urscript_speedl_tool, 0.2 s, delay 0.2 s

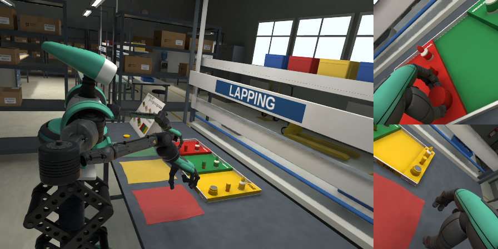R 35 495 883, 0 100 1, 94 0 34, 60, tips 15 9 124, 23 85 125, 7 84 125, -10 40 66, -22 39 60. L -11 582 1497, 1 100 0, -89 1 -45, 35, tips 14 -20 124, 25 -69 125, 7 -72 125, -10 -43 56, -22 -42 51. Base. Camera 1491, 3 27 96, 99 -11 0

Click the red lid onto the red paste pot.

speedl(in_tool([0.000, 0.000, 0.000, 0.00, 0.00, 0.00]), a=5) # right
rq_move(95) # right
set_thumb([0.000, 0.000, 0.000]) # right
set_index([0.000, 0.000, 0.000]) # right
set_middle([0.000, 0.000, 0.000]) # right
set_ring([0.000, 0.000, 0.000]) # right
set_little([0.000, 0.000, 0.000]) # right
speedl(in_tool([0.001, -0.002, 0.007, 0.00, 0.00, 0.00]), a=5) # left
rq_move(201) # left
set_thumb([0.000, 0.000, 0.000]) # left
set_index([0.000, 0.000, 0.000]) # left
set_middle([0.000, 0.000, 0.000]) # left
set_ring([0.000, 0.000, 0.000]) # left
set_little([0.000, 0.000, 0.000]) # left
set_base([0.000, 0.000, 0.00])
